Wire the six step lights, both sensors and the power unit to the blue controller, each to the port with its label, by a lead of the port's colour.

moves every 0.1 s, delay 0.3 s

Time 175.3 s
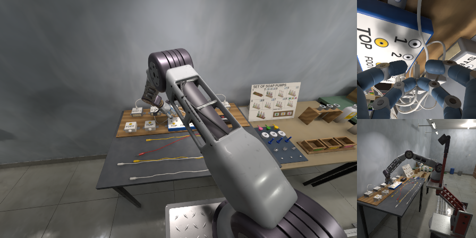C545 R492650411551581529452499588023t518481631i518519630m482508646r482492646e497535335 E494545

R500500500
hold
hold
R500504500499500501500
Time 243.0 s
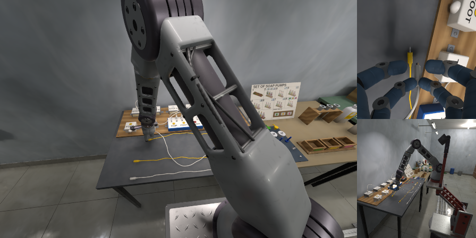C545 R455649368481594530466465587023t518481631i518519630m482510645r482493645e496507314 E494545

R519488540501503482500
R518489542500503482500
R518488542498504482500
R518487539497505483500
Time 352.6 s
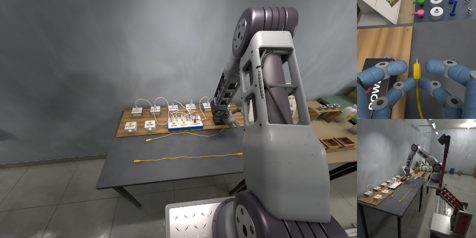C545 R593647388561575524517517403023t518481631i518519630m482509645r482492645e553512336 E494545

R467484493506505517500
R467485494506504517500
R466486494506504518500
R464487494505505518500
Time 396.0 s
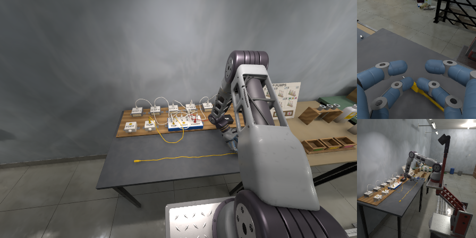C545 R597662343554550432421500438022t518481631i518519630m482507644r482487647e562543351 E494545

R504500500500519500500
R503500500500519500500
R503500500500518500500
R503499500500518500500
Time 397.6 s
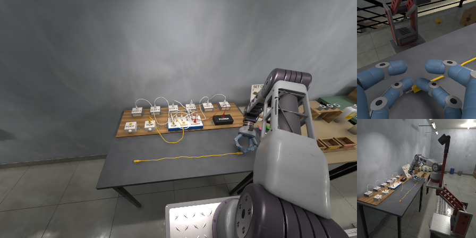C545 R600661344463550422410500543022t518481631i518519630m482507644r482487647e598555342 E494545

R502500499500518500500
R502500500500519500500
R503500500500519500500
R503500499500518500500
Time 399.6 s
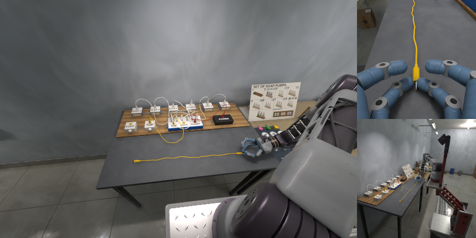C545 R602666345413550495495500600022t518481631i518519630m482507644r482487647e626551319 E494545

hold
R500501500
hold
hold
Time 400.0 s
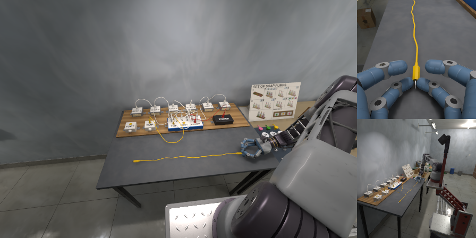C545 R601666345413550495495500600023t518481631i518519630m482507644r482487646e625551319 E494545

hold
R500501500
hold
hold
Rr500500501
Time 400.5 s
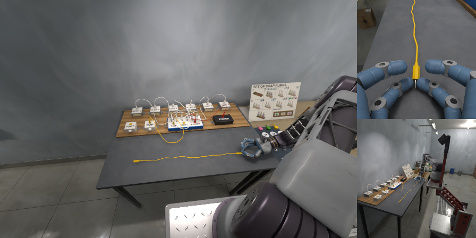C545 R601667345413550495495500600023t518481631i518519630m482507644r482487646e626551319 E494545

hold
hold
Rr500499501
hold
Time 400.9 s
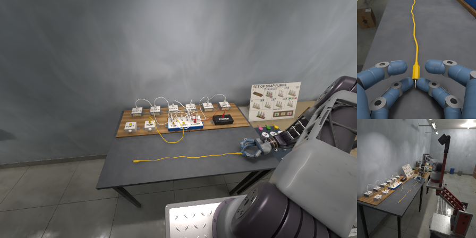C545 R602667345413550495495500600023t518481631i518519630m482507644r482487646e626551319 E494545

hold
Rm500498502r500506500
Rm500500502r500510499
Rm500501502r500513498
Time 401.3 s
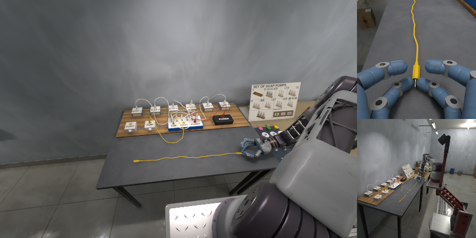C545 R602667345413550495495500600022t518481631i518519630m482507644r482487647e626551319 E494545

Rm500501501r500515496
hold
Rm500496500r500509495
Rm500493499r500504496
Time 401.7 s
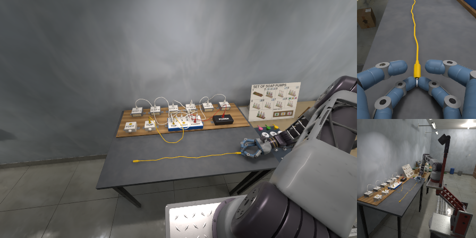C545 R602667345413550495495500600022t518481631i518519630m482510647r482495647e626551319 E494545

Rm500490497r500497498
Rm500487495r500493498
R499501500m500487493r500490499
Rm500491494r500491500
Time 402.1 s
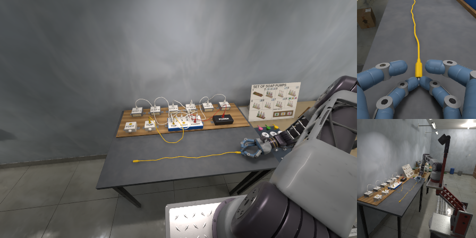C545 R602667345413550495495500600022t518481631i518519630m482510648r482496645e626551319 E494545

Rm500500498r500496502
Rm500508502r500503502
Rm500504500r500504502
Rm500489491r500501500
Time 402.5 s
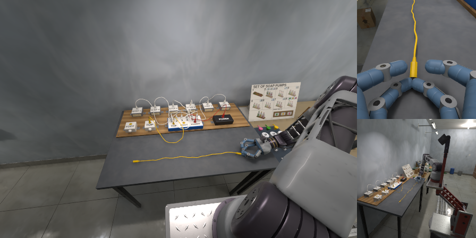C545 R601667345413550495495500600023t518481631i518519630m482498642r482485645e625551319 E494545

Rm500486490r500517491
Rm500483488r500517491
Rm500484487
Rm500487489
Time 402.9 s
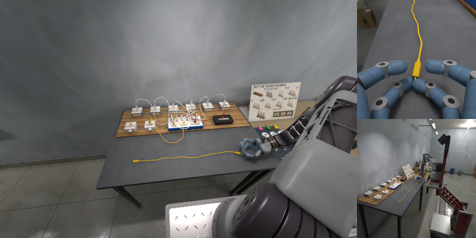C545 R601667345413550495495500600023t518481631i518519630m482497638r482487647e626551319 E494545

Rm500488490
Rm500489490
hold
Rm500488490
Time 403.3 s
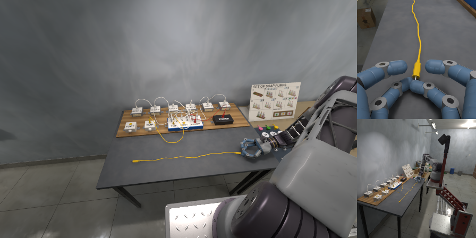C545 R601667345413550495495500600023t518481631i518519630m482497637r482488646e625551319 E494545

Rm500488489
hold
Rm500487489
Rm500490489
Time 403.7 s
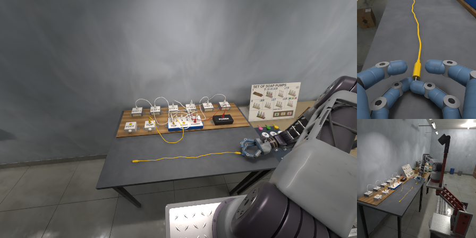C545 R601667345413550495495500600023t518481631i518519630m482497635r482488646e625551319 E494545

Rm500492491
Rm500493492r500515492
Rr500519489
Rr500519489
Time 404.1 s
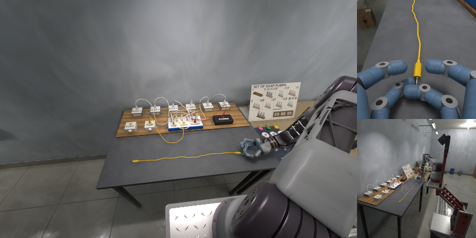C545 R601667345413550495495500600023t518481631i518519630m482488623r482492644e625551319 E494545

Rr500519488
hold
Rr500518488
Rr500518488
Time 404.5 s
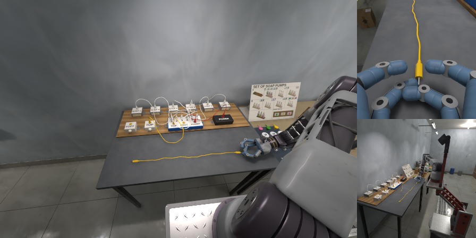C545 R601667345413550495495500600022t518481631i518519630m482488621r482495641e625551319 E494545

Rr500518488
Rr500518488
Rr500518488
Rr500518488
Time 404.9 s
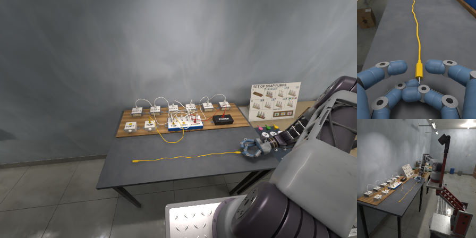C545 R601667345413550495495500600022t518481631i518519630m482488619r482497639e625551319 E494545

Rr500518488
Rr500518488
hold
Rm500500506r500493506
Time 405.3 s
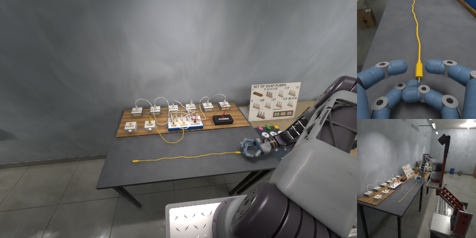C545 R601667345413550495495500600022t518481631i518519630m482488619r482497638e625551319 E494545

Rm500510511
Rm500511511r500493506
Rm500512511r500495504
Rm500508508
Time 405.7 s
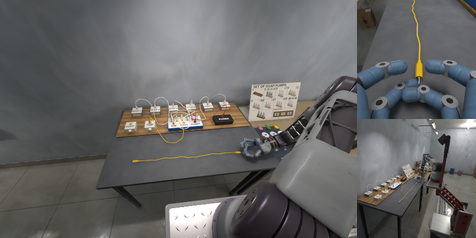C545 R601667345413550495495500600022t518481631i518519630m482489623r482492643e625551319 E494545

Rm500506507
Rm500505506
Rm500505506
Rm500505506
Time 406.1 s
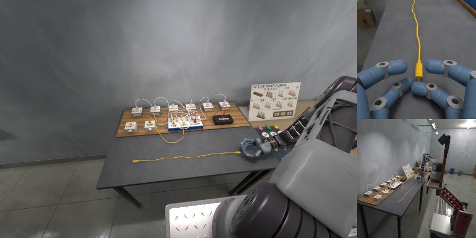C545 R601667345413550495495500600023t518481631i518519630m482501635r482487647e625551319 E494545

Rm500505505r500499500
Rm500506505
Rm500506505r500498500
Rm500506504
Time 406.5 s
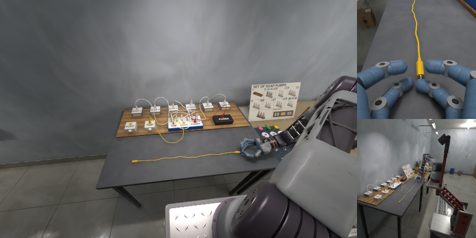C545 R601667345413550495495500600023t518481631i518519630m482507642r482487647e625551319 E494545

Rm500503502
Rr500500501
hold
R500498500r500502501
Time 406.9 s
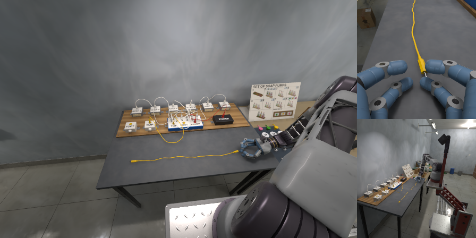C545 R601667345413550495495500600022t518481631i518519630m482513646r482486646e625551319 E494545

R500493500r500502500
R499489500
R499488501500499500500r500500499
R497491503500495500500
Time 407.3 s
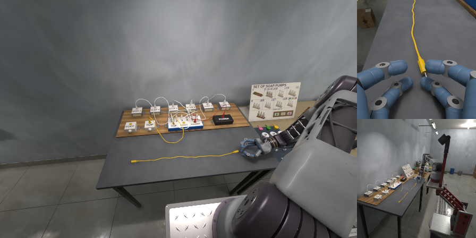C545 R601665345413550495495500600022t518481631i518519630m482513647r482487647e625550319 E494545

R494496506500490500500
R492499508500487500500
R491500509500486500500
R493503507500489500500
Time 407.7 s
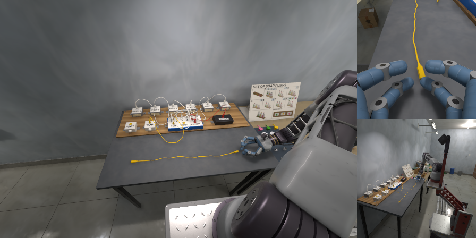C545 R600662346414550489487500599022t518481631i518519630m482513647r482488646e622547321 E494545

R497509503500494500500
R498512500
R497511500
R497507499
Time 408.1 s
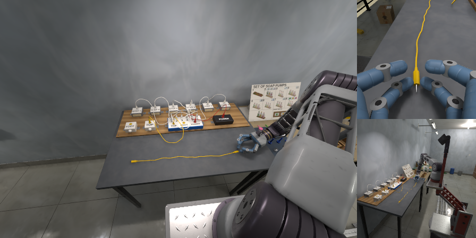C545 R597663348417550476472500596022t518481631i518519630m482513647r482487646e618551327 E494545

hold
R500501500m500499500
hold
Rm500498499
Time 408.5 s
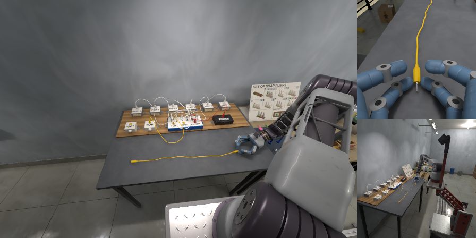C545 R596666348417550476472500596022t518481631i518519630m482514647r482487647e618553327 E494545

Rm500497499
hold
hold
Rr500502500
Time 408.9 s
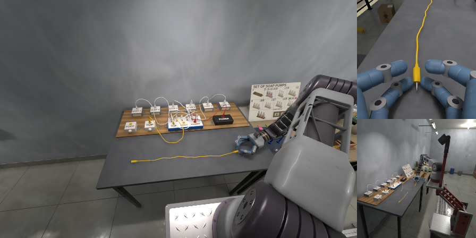C545 R596667348417550476472500596022t518481631i518519630m482513647r482487647e618554327 E494545

hold
hold
R499500500
R498499500500501500500
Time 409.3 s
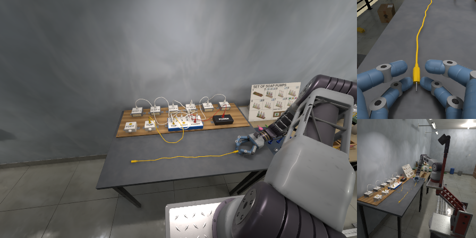C545 R596667348417550476472500596022t518481631i518519630m482513646r482487647e618554327 E494545

hold
R499499499
R499501499
R500502500
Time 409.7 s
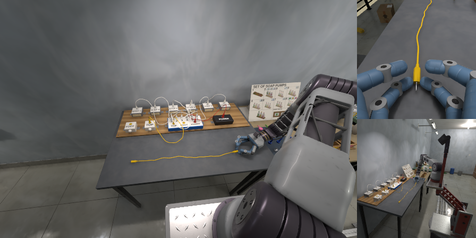C545 R596666348417550476473500596022t518481631i518519630m482513646r482487647e618553327 E494545

hold
R500501500500501500500
Rm500501500r500501499
hold
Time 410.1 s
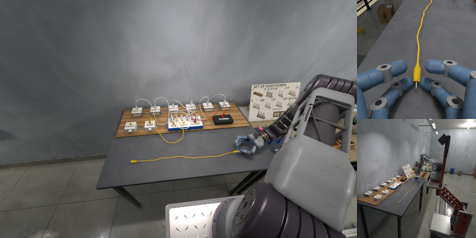C545 R596667348417550476473500596022t518481631i518519630m482513646r482486647e618553327 E494545

Rm500495500r500508498
Rm500489500r500513498
Rm500490501r500512499
Rm500489500r500513499
